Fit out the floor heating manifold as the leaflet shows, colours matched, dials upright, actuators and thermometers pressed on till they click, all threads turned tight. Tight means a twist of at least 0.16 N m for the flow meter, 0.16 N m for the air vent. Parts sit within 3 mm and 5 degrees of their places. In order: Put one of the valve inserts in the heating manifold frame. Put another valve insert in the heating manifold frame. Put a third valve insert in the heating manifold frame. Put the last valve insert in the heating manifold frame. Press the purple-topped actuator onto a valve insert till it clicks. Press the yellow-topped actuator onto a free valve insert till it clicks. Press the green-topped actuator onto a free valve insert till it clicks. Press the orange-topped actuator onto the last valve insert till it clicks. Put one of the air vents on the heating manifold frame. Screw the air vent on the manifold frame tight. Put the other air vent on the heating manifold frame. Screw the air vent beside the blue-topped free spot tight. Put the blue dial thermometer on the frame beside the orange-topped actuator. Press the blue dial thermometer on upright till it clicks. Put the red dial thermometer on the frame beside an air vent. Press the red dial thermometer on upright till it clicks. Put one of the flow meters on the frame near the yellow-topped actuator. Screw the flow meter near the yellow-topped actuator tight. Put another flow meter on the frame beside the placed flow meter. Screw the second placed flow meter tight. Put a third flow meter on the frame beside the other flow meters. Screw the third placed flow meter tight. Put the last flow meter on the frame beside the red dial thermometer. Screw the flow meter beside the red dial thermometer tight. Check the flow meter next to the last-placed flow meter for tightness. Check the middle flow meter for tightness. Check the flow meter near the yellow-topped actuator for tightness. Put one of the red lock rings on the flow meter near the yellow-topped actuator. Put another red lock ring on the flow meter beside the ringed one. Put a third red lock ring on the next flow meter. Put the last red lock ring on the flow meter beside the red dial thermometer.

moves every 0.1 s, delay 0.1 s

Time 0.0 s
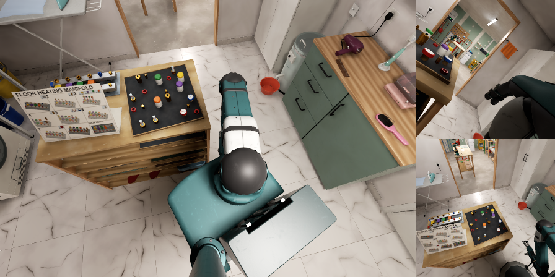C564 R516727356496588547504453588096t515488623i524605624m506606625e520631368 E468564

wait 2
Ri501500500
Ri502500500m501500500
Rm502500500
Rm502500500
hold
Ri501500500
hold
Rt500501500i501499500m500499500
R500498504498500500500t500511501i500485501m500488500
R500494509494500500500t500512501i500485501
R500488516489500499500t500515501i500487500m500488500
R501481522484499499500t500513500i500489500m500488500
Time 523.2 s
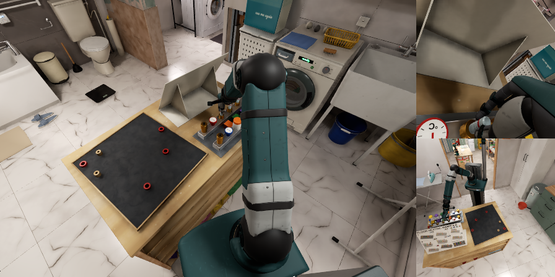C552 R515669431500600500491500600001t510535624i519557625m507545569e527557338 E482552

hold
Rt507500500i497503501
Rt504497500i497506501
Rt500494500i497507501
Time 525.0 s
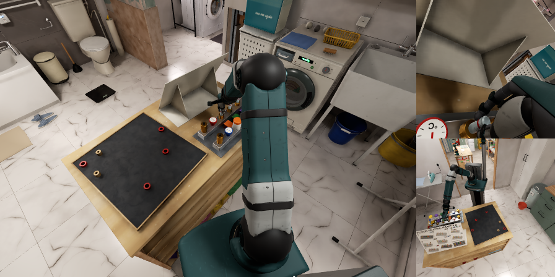C552 R515669431500600500491500600000t506538624i523555625m507545569e526557338 E482552

hold
Rt514514496
Rt515515495i499489495
Rt505498500i501505500
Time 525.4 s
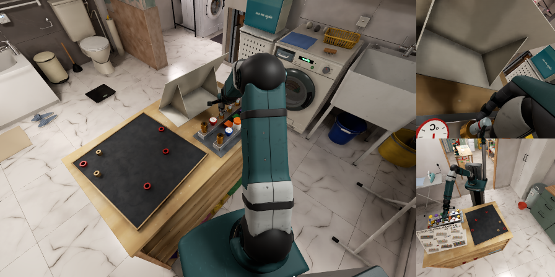C552 R514669431500600500491500600000t505536624i520556625m507545569e526557337 E482552

Rt504495500i502507500
Rt502496500
Rt497499500i503503501
Rt495502500i505499500
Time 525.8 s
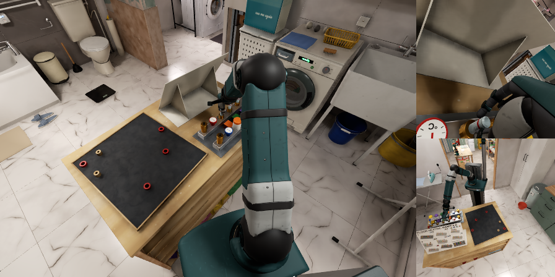C552 R515669431500600500492500600007t508532624i522563625m507545569e526557337 E482552

Rt494504500i506496500
Rt496505500i504495500
Rt502508500i500493499
Rt508512499i495488497
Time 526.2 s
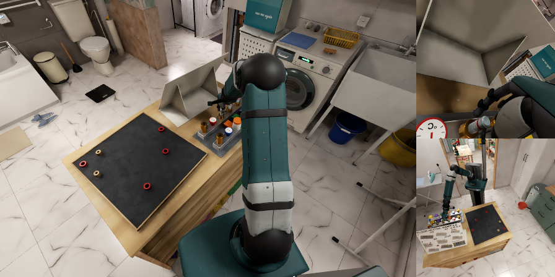C552 R515669431500600500492500600000t503537624i527558625m507545569e527557337 E482552

Rt513515497i494485495
Rt514510498i495490497
hold
hold
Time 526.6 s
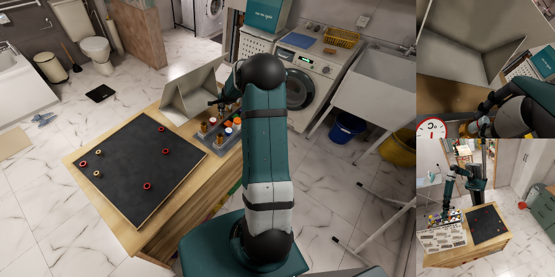C552 R515669431500600500492500600000t506538625i523555625m507545569e527557338 E482552

Rt513511497i497491496
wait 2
Rt513513496
Ri498490495
hold
Rt501500500i500503500
Rt500497500i502505501
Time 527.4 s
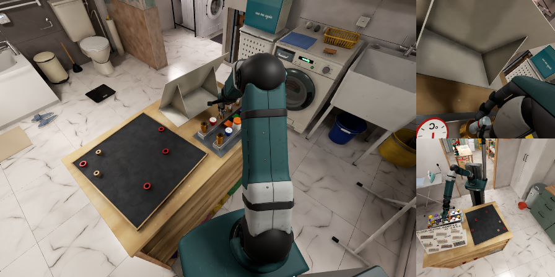C552 R515669431500600500491500600000t506537624i522556625m507545569e526557338 E482552

Rt499497500i503506501
Rt499498500i503503500
Rt497501500i503501500
Rt497502500i503498500
